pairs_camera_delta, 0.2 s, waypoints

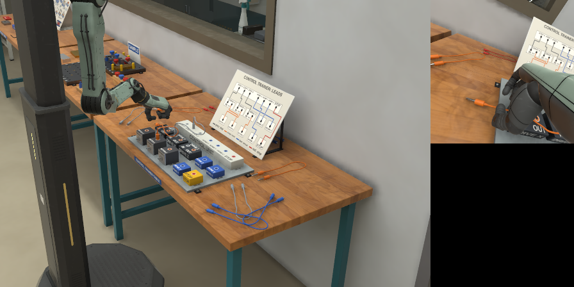R -266 -116 2537, 0 75 66, 93 -24 27, 13, tips 23 33 128, 23 79 131, 8 52 89, -13 48 80. Base. Camera 1078, 1 -90 -44

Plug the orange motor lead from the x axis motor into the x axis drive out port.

position x=+0 y=+10 z=+13 rotation rx=+3.5 ry=+0.0 rz=+2.2 grip=+1 thumb thumb_x=+0 thumb_y=+0 thumb_z=+0 index index_x=+0 index_y=+0 index_z=+0 middle middle_x=+0 middle_y=+0 middle_z=+0 ring ring_x=+0 ring_y=+0 ring_z=+0
